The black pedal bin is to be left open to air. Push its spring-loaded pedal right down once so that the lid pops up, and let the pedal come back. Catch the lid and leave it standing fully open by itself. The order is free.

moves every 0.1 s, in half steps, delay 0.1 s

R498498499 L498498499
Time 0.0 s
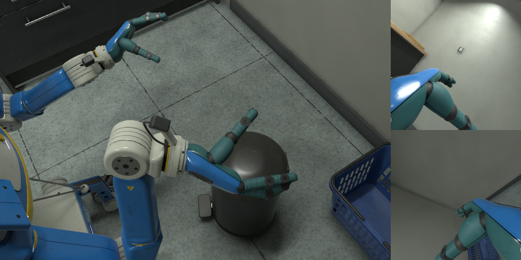C557 R519638327587496549546542422096t515488623i521606624m504606625e453708300 L465677433599503484484536408096t515512623i521394624m504394625e343728416

R498500499 L498500499
R498508499e500510500 L498508499e500510500
R498518499e502522501 L500518500e502522501
R498528499e502532501 L499530502e502534501
R497536500e500540500 L499536502e500540500
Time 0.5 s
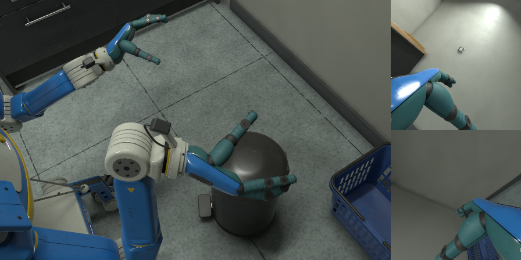C557 R519641327587496549546542422096t515488623i521606624m504606625e452710300 L465680433599504484484536408096t515512623i521394624m504394625e343730416

R497546500e494548498 L498546499e498544496
R498552499e490552497 L498552499e496546492
R500546500e496548499 L498546499e498544496
R498544499e498546499 L498544499e500544497
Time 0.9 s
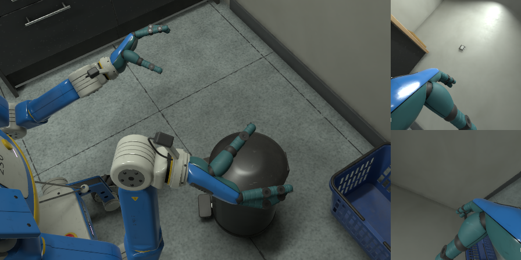C557 R519650327587496549546542422096t515488623i521606624m504606625e451720300 L465689433599504485484536408096t515512623i521394624m504394625e342739415

R498540499e500544500 L498540499e500544500
R498538499e502542501 L498540499e502544501
R499538502e502542501 L498538499e502544501
R499542502e500544500 L500542500e502544501
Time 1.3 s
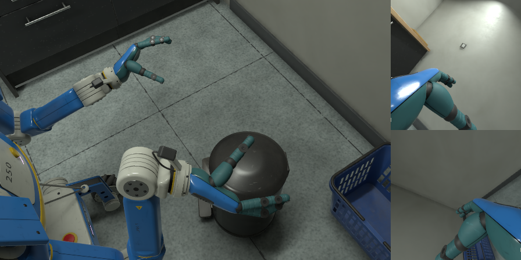C557 R519659327587496549546542422096t515488623i521606624m504606625e451729300 L465699433599504485484536408096t515512623i521394624m504394625e342748414

R498540499e500544500 L500540500e502544501
R498540499e500544500 L500540500e502544501
R498540499e498544499 L497540500e500544500
R498540499e500544500 L497540500e499544502
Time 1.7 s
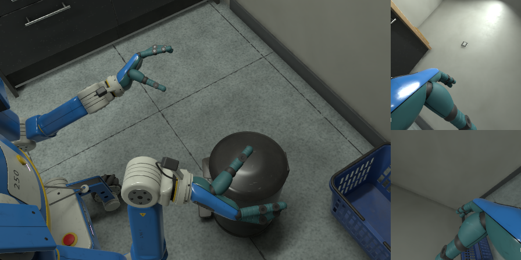C557 R519669327587496549546542422096t515488623i521606624m504606625e451738300 L465708433599504484484536408096t515512623i521394624m504394625e342757414

R498540499e500542500 L498540499e502544501
R497540500e500544500 L500540500e502544501
R499538502e500542500 L500540500e502542501
R498538499e502542501 L498538499e502542501
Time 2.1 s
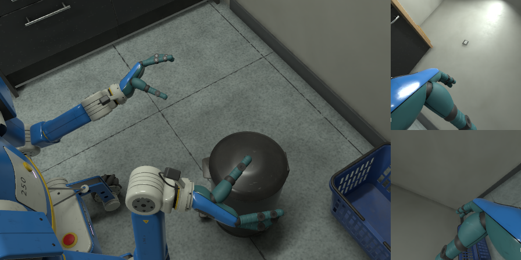C557 R519678327587496549546542422096t515488623i521606624m504606625e451747300 L465717433599504485484536408096t515512623i521394624m504394625e342766415

R498538499e502542501 L498538499e502542501
R498542499e500544500 L498542499e500544500
R500542500e500544500 L500542500e500544500
R500540500e500544500 L500542500e500544500
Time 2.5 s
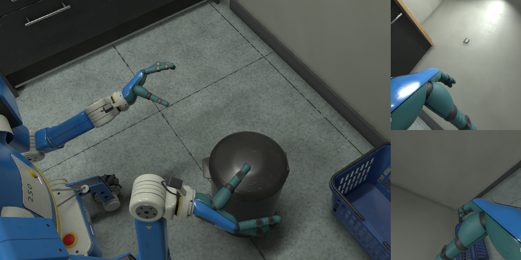C557 R519687327587496549546542422096t515488623i521606624m504606625e451756300 L465726433599503485484536408096t515512623i521394624m504394625e342775415

R498534499e504540501 L498534499e502542504
R498526499e510532503 L497526500e504540511
R498514499e508520503 L498514499e506526509
hold
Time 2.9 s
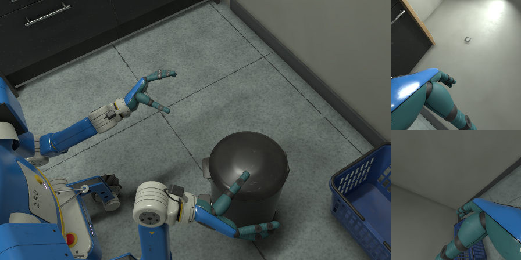C557 R519694327587496549546542422096t515488623i521606624m504606625e452764300 L465733433599503484484536408096t515512623i521394624m504394625e343784415

R497498500
hold
L499500502
hold
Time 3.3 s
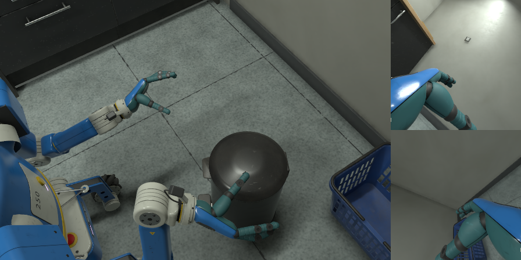C557 R519695327587496549546542422096t515488623i521606624m504606625e453765301 L465734433599503484484536408096t515512623i521394624m504394625e343785416

R499500502498500499500 L498504499502502501500t500496501i500505501m500505500
R497504508491496498500 L500524493508506503500
R495510516481494498500 L502546487514512508500t500496501i500507501m500505500
R494516525472490497500 L504568481520516513500t500494500i500505500m500505500
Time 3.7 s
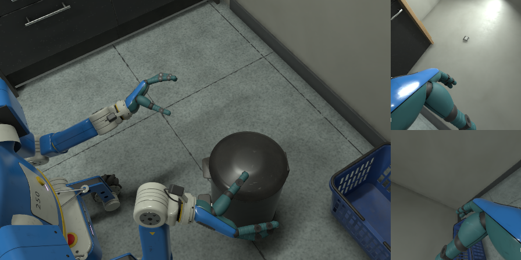C557 R519696328586498551548538421096t515488623i521606624m504606625e452765300 L465738432598506482481539410095t515508624i521400625m504398625e342785417

R493518532466488495500 L505580476526520515500t500494500i500505500m500505500
R492520534465488494500e494506461 L505588474529522514500t500495500i500504500m500505500e464484535
R492520534465488494500e497502458 L503590472529524514500t500495500i500504500m500505500
R492522531464488495500 L502588474529522514500t500495500i500504500m500505500
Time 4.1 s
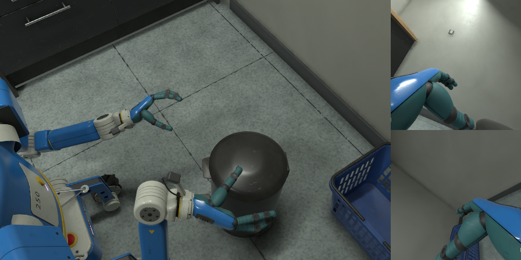C557 R518701335582507556555517418096t515488623i521606624m504606625e451767294 L466755427593520471464552422082t515502624i521406626m504404625e334782422

R492520534464486495500 L502586474529522514500t500495500i500504500m500505500
R492522534465486494500 L505586474529522514500t500495500i500504500m500505500
R493522532465488494500 L506584472529522512500t500495500i500504500m500505500
R493522532465488494500e504490468 L506586472529522512500t500495500i500504500m500505500
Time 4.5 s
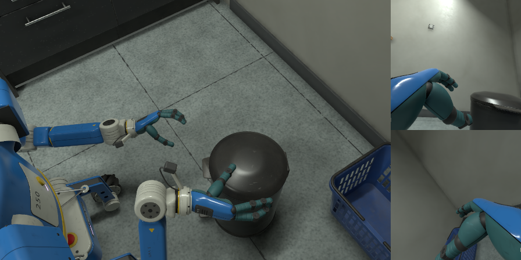C557 R516706342578519560562494422096t515488623i521606624m504606625e450766287 L467775421585536463448562441070t515496624i521411626m504411625e331780427

R492520534465486494500e508486469 L504586471530524513500t500495500i500504500m500505500
R492520534464486495500e507486470 L506584472532522511500t500495500i500505500m500505500
R492522534464486495500e508486476 L507582470532522511500t500495500i500505500m500505500
R493522532465488494500e510484477 L510580467530522510500t500496500i500505500m500505500
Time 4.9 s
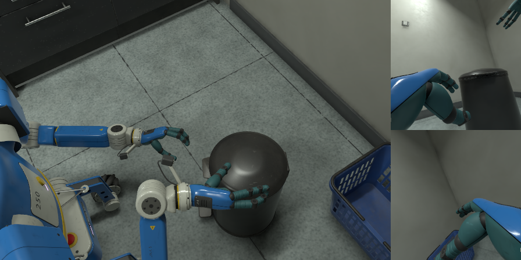C557 R514711349573532560568472433096t515488623i521606624m504606625e452764281 L468794415576551459435568465058t515490624i521417625m504417625e334779430

R493522532465488494500 L510580470531522508500t500496500i500505500m500505500
R493520532465486494500 L511578468531522508500t500496500i500505500m500505500
R493520532465486494500 L512578467531524508500t500496500i500505500m500505500
R493522532465486494500 L515576466531522508500t500496500i500505500m500505500e547502498
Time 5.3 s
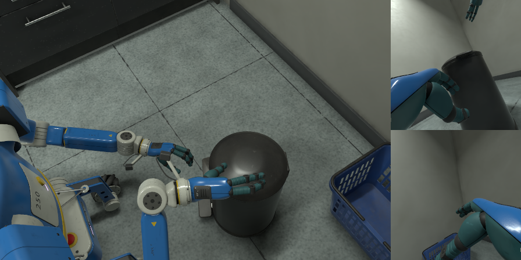C557 R513717356570544557572453449096t515488623i521606624m504606625e454761277 L470811408565565461427568491047t515485624i521423626m504423625e341779431

R490522533465488494500 L516576465532522507500t500496500i500505500m500505500e549504492
R490524533465486494500 L519576462531522506500t500496500i500506500m500505500
R493524532466486492500 L520574463531524506500t500496500i500505500m500505500
R493524532465486494500e518476493 L523572460531524506500t500496500i500506500m500505500
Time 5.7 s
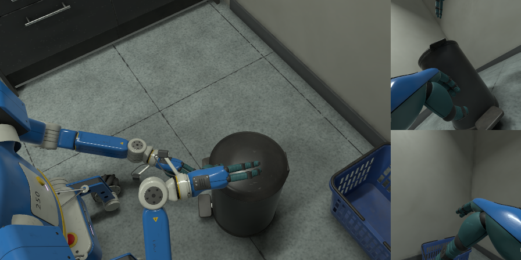C557 R512723363567554551573439469096t515488623i521606624m504606625e457757275 L473828401556576467425564518036t515480624i521430626m504430625e351780429

R493522532466488492500e520474497 L523568462531522506500t500496500i500506500m500505500
R494518528469488494500 L524562465529518504500t500496500i500506500m500505500
R495516524474490495500 L520550470525516504500t500495500i500506500m500505500
R495512516481492496500 L515536476518514503500t500495500i500506500m500505500
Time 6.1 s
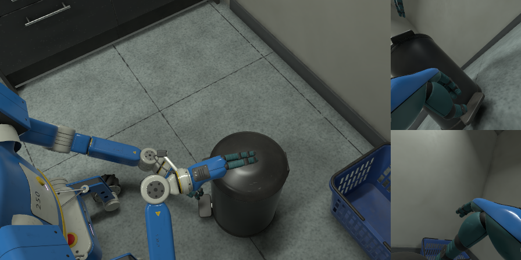C557 R510728369566562543571430491096t515488623i521606624m504606625e460752274 L478843394550583476428555542024t516476624i521437626m504436625e364780425

R496508512487494498500 L512524484512510501500t500495500i500506500m500505500
R497502508 L507512490t499495500m500505500
Lt499495500m500504500
Lt500495500
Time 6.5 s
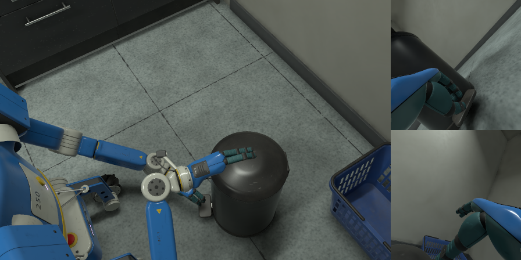C557 R510730371566564540570429499096t515488623i521606624m504606625e462751275 L480848391548585479430551550012t515469624i521443626m504442625e370780422

Lt500495500
Lt500498499i500501499
Lt500494498i500504498m500502499
R498496499 L500494500t500498500i500499500m499500500
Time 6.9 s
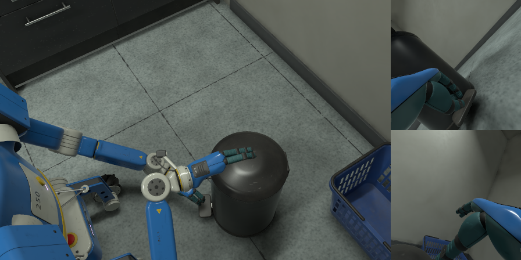C557 R510730371565564540570429499096t515488623i521606624m504606625e461751275 L480848391547585479430551550005t515464624i521445625m504444625e370780422

R497494500
Lm500499500
hold
hold
L511504498
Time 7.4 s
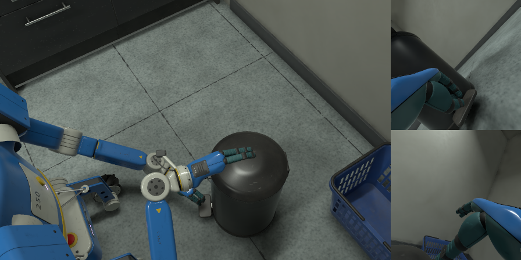C557 R510730371565564540570429499096t515488623i521606624m504606625e462751275 L480847391547586479430551550004t515463624i521444625m504444625e370780423

L520512497
L517516498
L506518499
L500518500
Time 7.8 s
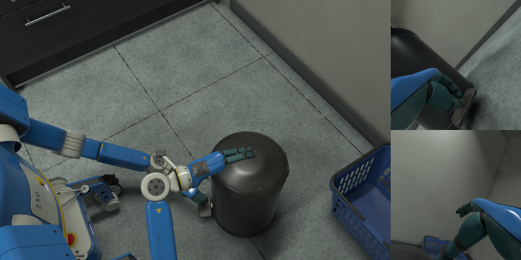C557 R510730371565564540570429499096t515488623i521606624m504606625e462751275 L483850391547585479430551550004t515463624i521444625m504444625e374779419

L498520499
L500524500502500501500
L498528499t500509503
L496532499t500513504i500501500
